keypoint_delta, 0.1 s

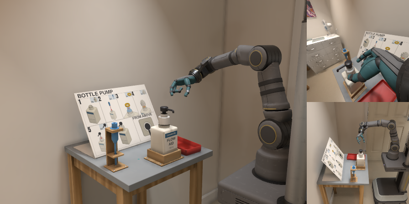R 106 194 1132, -22 65 -73, -96 0 29, 30, tips 12 10 104, 13 68 105, 5 36 63. Base. Camera 1263, 0 20 98, 100 0 0

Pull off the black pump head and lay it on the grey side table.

R486506495496500502505500500t500500500i500500500m500500500 B500500500
